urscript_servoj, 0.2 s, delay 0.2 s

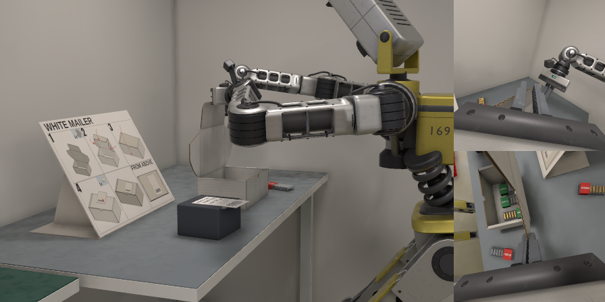R joints 96 38 -87 60 -65 88 -67, 565 -208 934, 0 44 -90, 100 1 0, 2. L joints 84 31 -77 106 -152 29 58, 545 -63 1062, 65 -75 -8, -75 -66 0, 14. Torso joints 296. Base. Camera -100 1567 1143, 36 -92 -14, -93 -36 -1
servoj([1.6794, 0.6624, -1.5114, 1.0495, -1.1394, 1.5435, -1.1660]) # right
rq_move(251) # right
servoj([1.4606, 0.5484, -1.3417, 1.8583, -2.6539, 0.5147, 1.0167]) # left
rq_move(223) # left
set_torso([0.296])
set_base([0.000, 0.000, 0.0000])

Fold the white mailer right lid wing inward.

servoj([1.6751, 0.6572, -1.5121, 1.0397, -1.1374, 1.5451, -1.1687]) # right
rq_move(255) # right
servoj([1.2882, 0.5599, -1.2496, 2.0049, -2.7603, 0.6291, 0.9963]) # left
set_torso([0.298])
